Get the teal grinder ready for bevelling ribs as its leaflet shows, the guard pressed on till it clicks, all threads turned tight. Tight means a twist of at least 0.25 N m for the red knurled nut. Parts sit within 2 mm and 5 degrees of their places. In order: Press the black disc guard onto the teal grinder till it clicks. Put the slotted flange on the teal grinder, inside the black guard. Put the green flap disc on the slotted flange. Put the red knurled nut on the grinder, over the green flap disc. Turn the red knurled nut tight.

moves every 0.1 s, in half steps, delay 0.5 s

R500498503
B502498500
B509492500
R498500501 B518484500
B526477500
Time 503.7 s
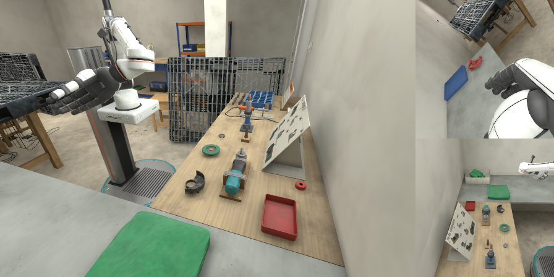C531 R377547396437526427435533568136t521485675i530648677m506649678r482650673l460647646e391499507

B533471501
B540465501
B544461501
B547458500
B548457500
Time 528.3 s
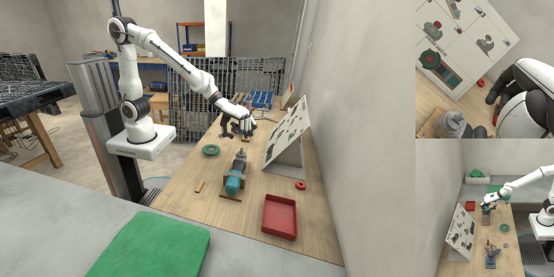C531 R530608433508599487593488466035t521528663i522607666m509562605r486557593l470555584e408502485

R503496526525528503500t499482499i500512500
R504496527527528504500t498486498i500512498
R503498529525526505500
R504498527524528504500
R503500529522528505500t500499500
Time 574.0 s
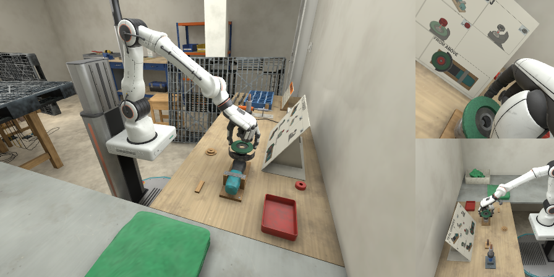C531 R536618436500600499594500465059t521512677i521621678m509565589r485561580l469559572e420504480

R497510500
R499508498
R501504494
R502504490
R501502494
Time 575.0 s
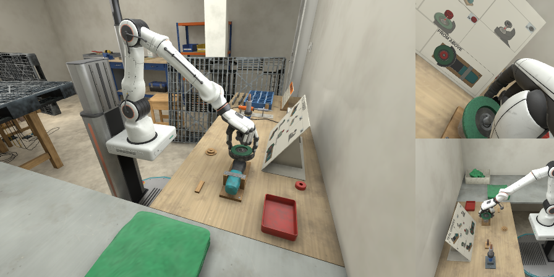C531 R536624436502600492594496466059t521512677i521621678m509565589r485561580l469559572e422504480

Rt499500500i500499500
Rt500499500i500501500
Rt500498500i500501500
Rt500498500i500502500
Rt500497500i500502500
Rt500496500i500504500m500498506r500499502l501498503
Ri500502500m500497510r500497509l501496505
Ri500501500m500497511l501498507
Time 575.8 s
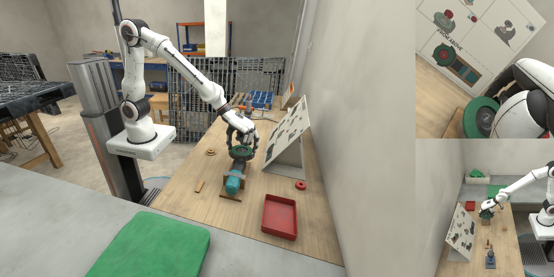C531 R536624437502600492594496466062t521511677i521623678m509565589r485561580l469559572e422504480

Rm500500509r500499504l500499504
R498496501m500501506r500500503l501500502
R498494501m500501504r500500503l501500502
R497488500l501500502
R499482498r500500503l500500502
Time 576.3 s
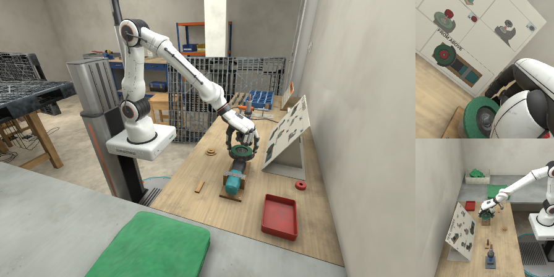C531 R536625437502600492594496466066t521506677i521627678m509562597r486558586l469556577e422504480

R499474498r500500503l500500503
R498468501
R498472501l501500502
hold
hold
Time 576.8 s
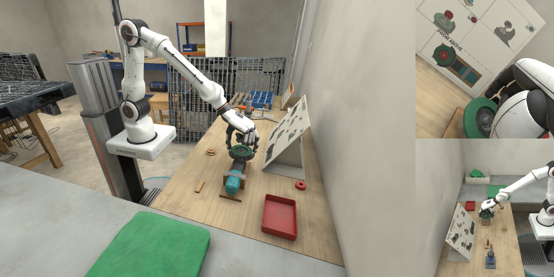C531 R536622437502600492594495466067t521506677i521627678m509562605r486558591l469556582e420504480

hold
R499490498t501505500i500494500
R497484497499500498500t501510500i500488500
R495484491497502493500t500511500i500487500
R492492483494502487500t500510499i500488491
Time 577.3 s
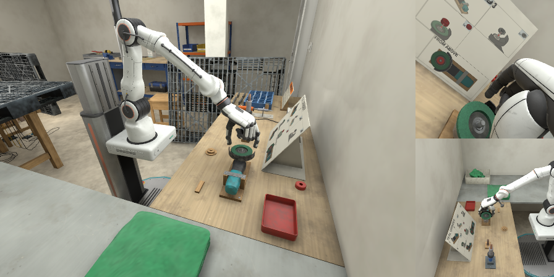C531 R536618437502600492594496466067t521506677i521627678m509562605r486558594l470555584e418503481

R489494473491502479500t500509493i501488483
R485494463489502473500t500510486i500496491
R482492453488502469500t500506487i501497492
R482492443487504464500
R483494431485506463500t502509492i502491493
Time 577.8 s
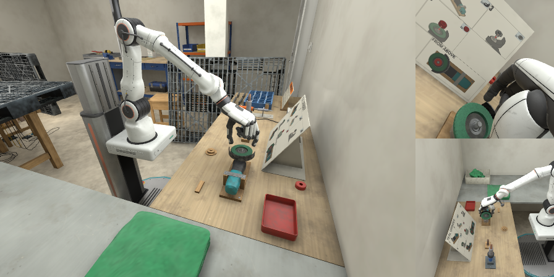C531 R535615435506599490593491465050t521516677i521614677m509562605r486558594l470555584e415503482

R485496424485504463500t501504494i500498496
R489500414484504464500t500499498i499502501
R494502407484504467500
R504508397482504468500
R520512394479504474500
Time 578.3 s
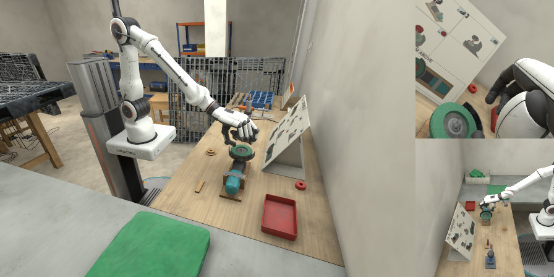C531 R533613423532593479586463465032t522528662i523602660m509562605r486558594l470555585e412502482

R541518405477504485500
R564522420479504496500
R588526444483506511500
R601528472489506524500
R601524501495504532500
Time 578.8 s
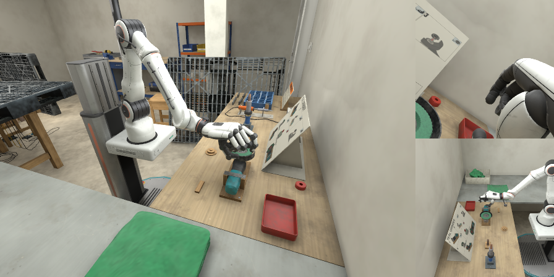C531 R534612398557574465569433472032t522529658i522603660m509562605r486558594l470555585e425508466

R597522514502502537500
R586518523506500536500
R577516525509496536500
R572516529513492536500
R563514526515492531500
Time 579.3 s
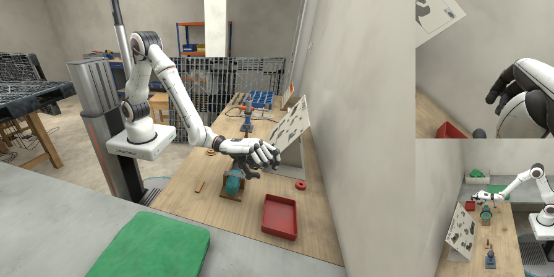C531 R554619381550573454574436479032t522529658i522603660m509562605r486558594l470555585e441517458

R546510522515492524500
R532506518513492516500
R531504519513490513500
R531504519513490513500
R535508518515488516500
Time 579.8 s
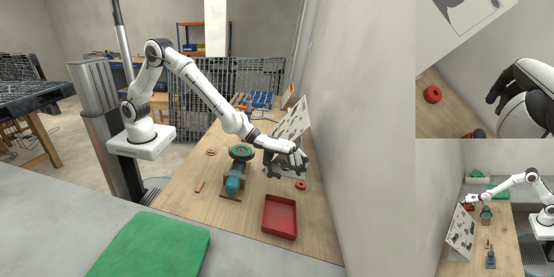C531 R575626387523590463592467477032t522529658i522603660m509562605r486558594l470555585e453525458

R537512517518484516500
R537512514521482514500
R531510513522482511500
R524508511521482506500
R518506509518484503500
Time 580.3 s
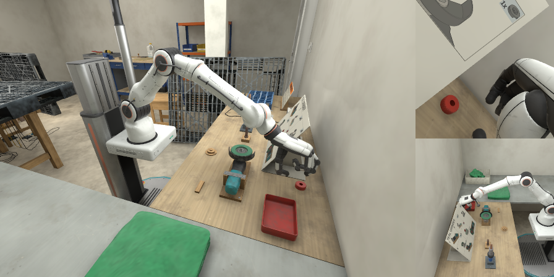C531 R584629392508597477598488483032t522529658i522603660m509562605r486558594l470555585e461534455

R514504504514488501500
R508502504510492500500
R503502503
R501500502502498499500
hold
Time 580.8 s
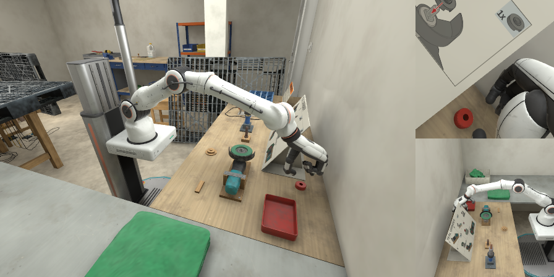C531 R591633396500600494600499497032t522529658i522603660m509562605r486558594l470555585e471553447

hold
R497518500
R497538500
R498556501
R500554500
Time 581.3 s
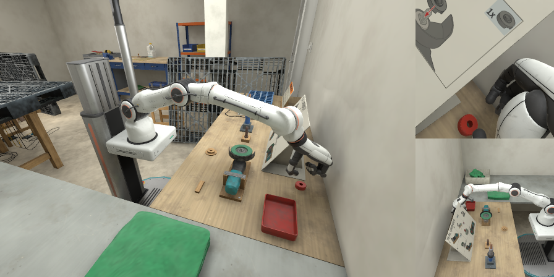C531 R593633397500600500600500503032t522529658i522603660m509562605r486558594l470555585e472559445

R498542501
R498524501
R497512500
hold
hold
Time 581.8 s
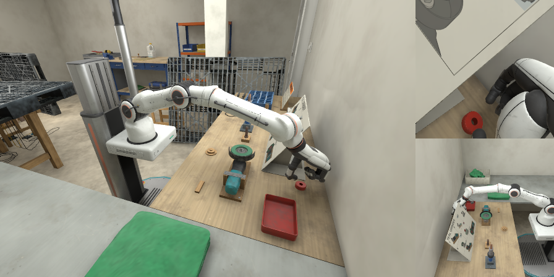C531 R594644397500600500600500503032t522529658i522603660m509562605r486558594l470555585e473563444

hold
hold
hold
R498496504
hold
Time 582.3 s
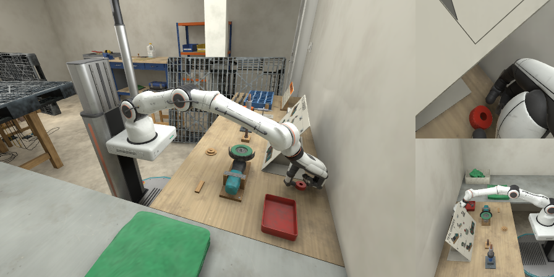C531 R593648397500600500600500503032t522529658i522603660m509562605r486558594l470555585e474564444

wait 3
R497502500
R497506500
R497508500
R497508500
R497508500
